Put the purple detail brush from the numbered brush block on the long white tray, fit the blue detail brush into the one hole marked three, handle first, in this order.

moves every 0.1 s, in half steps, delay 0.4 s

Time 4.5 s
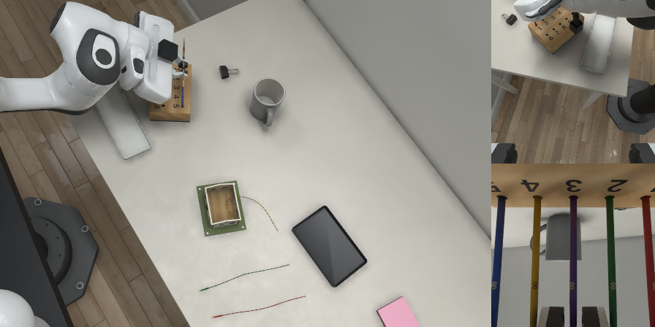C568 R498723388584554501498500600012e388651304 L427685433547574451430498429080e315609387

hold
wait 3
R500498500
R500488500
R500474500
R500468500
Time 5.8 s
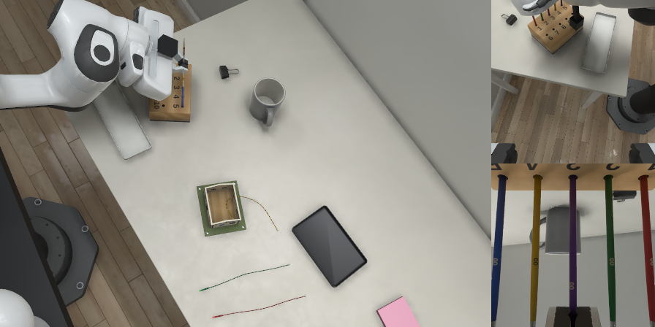C568 R498718388584554502498500600003e388649302 L427685433547574451430498429080e315609387

R488484498488486506500
R484500497482482509500
R480508499480480511500
R480510497480478511500
R482512495480476513500
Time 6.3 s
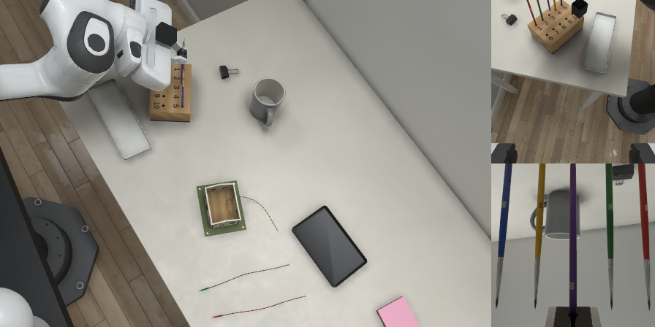C568 R497708387583556503495503600003e388643298 L427685433547574451430498429080e315609387

R482512497478476513500
R482512497478476513500
R480512497478476513500
R484512495478476513500
R482512497478476513500
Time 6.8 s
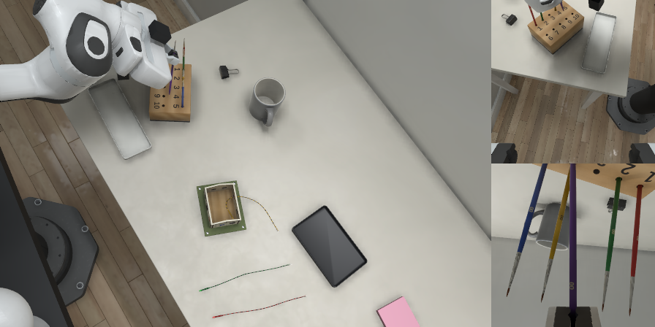C568 R492710387576564508474520594003e393634293 L427685433547574451430498429080e315609387

R482512497478476513500
R482510497478476513500
R482510497478476513500
R480512495478476513500e532486489
R480514495478476513500
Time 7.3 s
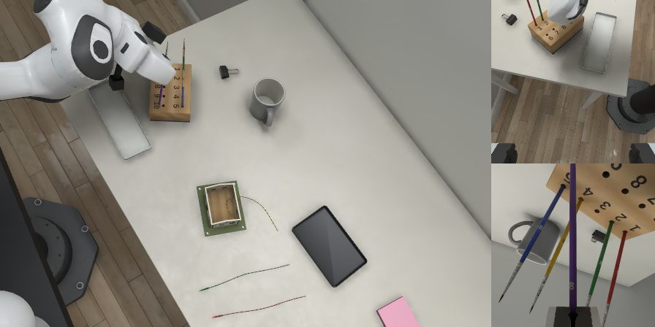C568 R488713386566575509449535579003e401627289 L427685433547574451430498429080e315609387

R480514495478476513500
R478518495478478513500 L500500500
R478518495478478513500
R478520493478476513500
R476520493478476513500
